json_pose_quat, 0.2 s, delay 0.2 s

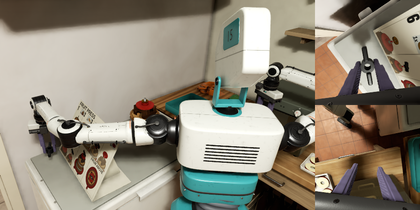R 399 -280 241, 0 0 -100, 92 40 0, 52. L 237 769 90, 0 0 -100, 35 -94 0, 33. Base. Camera -677 222 861, 88 3 -47, 5 -100 4
{"right": {"position": [0.399, -0.280, 0.241], "rotation": [0.003, 0.548, 0.837, 0.000], "gripper": 0.052}, "left": {"position": [0.237, 0.769, 0.090], "rotation": [0.001, -0.984, -0.177, -0.001], "gripper": 0.033}, "base": [0.000, 0.000, 0.000]}

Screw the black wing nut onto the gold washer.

{"right": {"rotation": [0.003, 0.548, 0.837, 0.001]}, "left": {"position": [0.278, 0.745, 0.177], "rotation": [0.001, -0.984, -0.176, 0.001], "gripper": 0.025}}
